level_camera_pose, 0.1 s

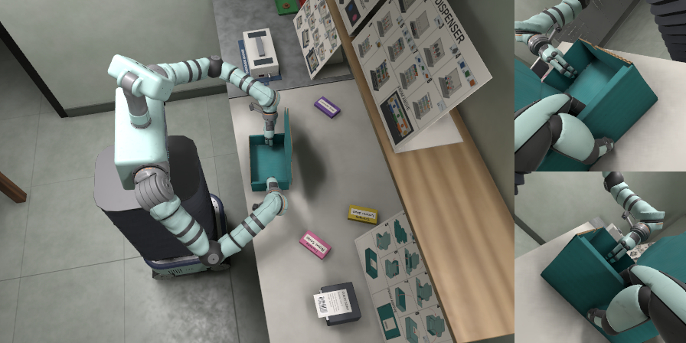R -10 1505 766, -1 96 26, -2 -26 96, 4, tips 12 34 102, 17 49 104, 4 50 104. L -18 1506 995, 0 100 3, -5 -3 100, 3, tips 12 -32 103, 17 -48 104, 4 -48 102. Base. Camera 1526, -4 87 49, 100 4 0
R497876442499596526498474596004t500500500i500500500m500500500 L495877499500600503495497600003t500500500i500500500m500500500 B500500500

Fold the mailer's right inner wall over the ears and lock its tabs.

R497876441499598518498482598000t503519492i500487494m500493497 L495878499500600504495496600000t504473486i499521489m500511494
